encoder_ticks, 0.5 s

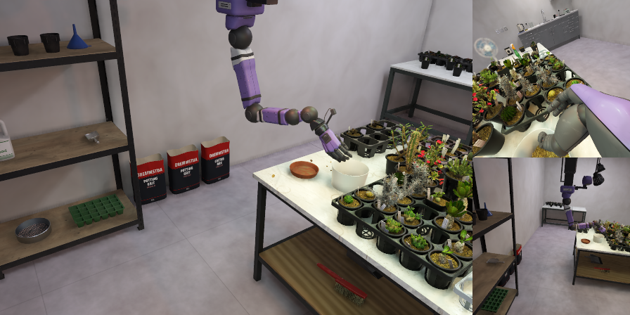R joints -9 13 98 -16 -59 84, 590 182 215, 31 73 -61, 80 -54 -24, 40, tips 15 20 122, 21 75 123, 4 75 123, -12 76 120, -28 77 107. Torso joints 308. Base. Camera 1538 -1050 941, -74 50 -46, 55 83 2
1948,2193,3160,1865,1378,3009,40,15,20,122,21,75,123,4,75,123,-12,76,120,-28,77,107,308,0,0,2048

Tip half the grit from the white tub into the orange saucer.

1949,2195,3166,1860,1370,3014,41,15,20,122,21,75,123,4,76,123,-12,76,120,-27,77,107,256,0,0,2048
